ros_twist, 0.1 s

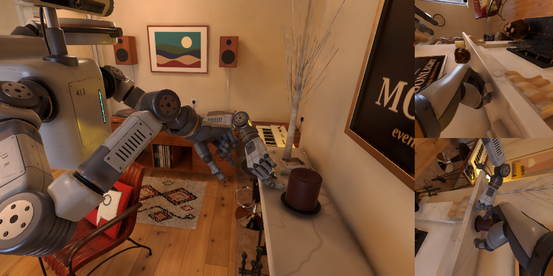R 495 -96 137, 56 -14 -81, 26 96 1, 36, tips 15 11 124, 15 82 125, 6 44 74, -10 40 66, -21 39 59. L 634 51 19, 72 -19 -67, 25 97 0, 11, tips 15 -27 124, 16 -62 125, 6 -44 72, -10 -40 64, -21 -39 57. Camera 512 -558 408, -13 91 -39, 99 14 1

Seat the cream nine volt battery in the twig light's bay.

right_twist: {linear: {x: 0.000, y: 0.000, z: 0.000}, angular: {x: 0.00, y: 0.00, z: 0.00}}
right_gripper: {position: 0.036}
right_thumb: {thumb_x: 0.000, thumb_y: 0.000, thumb_z: 0.000}
right_index: {index_x: 0.000, index_y: 0.000, index_z: 0.000}
right_middle: {middle_x: 0.000, middle_y: 0.000, middle_z: 0.000}
right_ring: {ring_x: 0.000, ring_y: 0.000, ring_z: 0.000}
right_little: {little_x: 0.000, little_y: 0.000, little_z: 0.000}
left_twist: {linear: {x: 0.017, y: 0.020, z: 0.100}, angular: {x: 0.00, y: 0.01, z: 0.09}}
left_gripper: {position: 0.000}
left_thumb: {thumb_x: 0.000, thumb_y: 0.000, thumb_z: 0.000}
left_index: {index_x: 0.000, index_y: 0.011, index_z: 0.000}
left_middle: {middle_x: 0.000, middle_y: 0.000, middle_z: -0.012}
left_ring: {ring_x: 0.000, ring_y: 0.000, ring_z: -0.013}
left_little: {little_x: 0.000, little_y: 0.000, little_z: 0.000}
